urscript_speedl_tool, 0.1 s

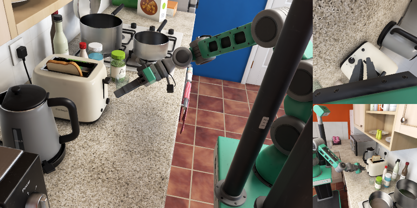R -80 569 838, -83 50 -26, -10 -58 -81, 11. Camera 661, 6 58 81, 99 -10 0

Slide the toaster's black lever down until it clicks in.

speedl(in_tool([-0.087, 0.090, -0.054, 0.51, -0.21, -0.69]), a=5)
rq_move(237)
